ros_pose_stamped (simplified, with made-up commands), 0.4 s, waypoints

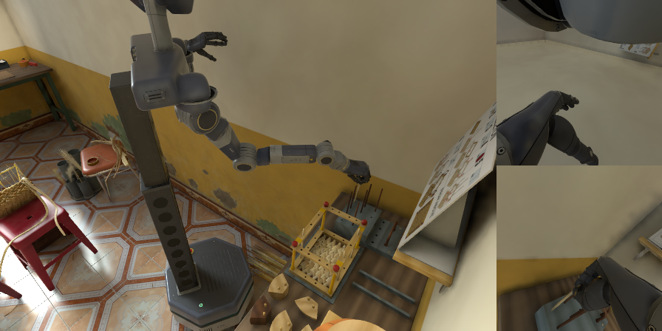R 674 -290 188, 27 -4 -96, 92 -26 27, 0, tips 17 44 121, 16 62 127, 5 51 122, -10 40 66, -21 39 60. L 280 318 600, 89 -2 -45, -35 58 -73, 96, tips 15 12 123, 21 -106 124, 4 -106 125, -13 -107 122, -28 -104 102. Base. Camera -6 -992 980, 23 76 -62, 95 -32 -5
right_pose: {position: {x: 0.6744, y: -0.2900, z: 0.1883}, orientation: {x: 0.789, y: 0.598, z: 0.098, w: 0.099}}
right_gripper: {position: 0.0000}
right_thumb: {thumb_x: 0.0165, thumb_y: 0.0438, thumb_z: 0.1213}
right_index: {index_x: 0.0164, index_y: 0.0616, index_z: 0.1267}
right_middle: {middle_x: 0.0046, middle_y: 0.0510, middle_z: 0.1222}
right_ring: {ring_x: -0.0097, ring_y: 0.0402, ring_z: 0.0662}
right_little: {little_x: -0.0213, little_y: 0.0391, little_z: 0.0597}
left_pose: {position: {x: 0.2798, y: 0.3178, z: 0.6005}, orientation: {x: -0.383, y: 0.759, z: -0.248, w: 0.464}}
left_gripper: {position: 0.0960}
left_thumb: {thumb_x: 0.0150, thumb_y: 0.0120, thumb_z: 0.1231}
left_index: {index_x: 0.0211, index_y: -0.1057, index_z: 0.1242}
left_middle: {middle_x: 0.0040, middle_y: -0.1062, middle_z: 0.1253}
left_ring: {ring_x: -0.0125, ring_y: -0.1069, ring_z: 0.1215}
left_little: {little_x: -0.0281, little_y: -0.1044, little_z: 0.1022}
base: {forward: 0.0000, left: 0.0000, turn_left: 0.000}

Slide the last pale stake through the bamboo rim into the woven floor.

right_pose: {position: {x: 0.6733, y: -0.2899, z: 0.2008}, orientation: {x: 0.789, y: 0.598, z: 0.098, w: 0.099}}
right_thumb: {thumb_x: 0.0165, thumb_y: 0.0455, thumb_z: 0.1207}
right_index: {index_x: 0.0161, index_y: 0.0605, index_z: 0.1265}
right_middle: {middle_x: 0.0039, middle_y: 0.0494, middle_z: 0.1215}
right_ring: {ring_x: -0.0097, ring_y: 0.0401, ring_z: 0.0665}
right_little: {little_x: -0.0211, little_y: 0.0390, little_z: 0.0600}
left_pose: {position: {x: 0.2797, y: 0.3177, z: 0.6005}, orientation: {x: -0.383, y: 0.759, z: -0.248, w: 0.464}}
base: {forward: 0.0000, left: -0.0001, turn_left: 0.000}
